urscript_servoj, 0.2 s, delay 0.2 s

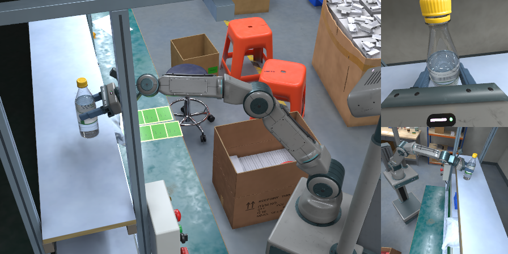R joints -8 38 24 54 27 22 136, 792 345 1417, 71 64 -27, 67 -74 0, 58. Torso joints 609. Camera -117 1248 2412, 37 -66 -65, -87 -49 0
servoj([-0.1392, 0.6601, 0.4127, 0.9422, 0.4773, 0.3874, 2.3786])
rq_move(121)
set_torso([0.609])

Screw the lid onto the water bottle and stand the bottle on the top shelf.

servoj([-0.1416, 0.6615, 0.4101, 0.9377, 0.4760, 0.3895, 2.3813])
rq_move(132)
